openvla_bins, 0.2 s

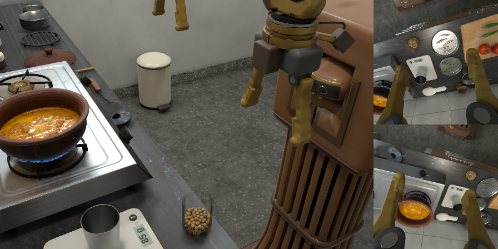R -38 -241 824, -2 82 57, 50 50 -71, 100. L 130 -12 548, -3 83 56, 49 50 -71, 100. Camera 670, 2 -82 -57

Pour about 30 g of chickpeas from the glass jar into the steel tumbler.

128 128 128 128 128 128 255 128 137 150 122 122 142 255
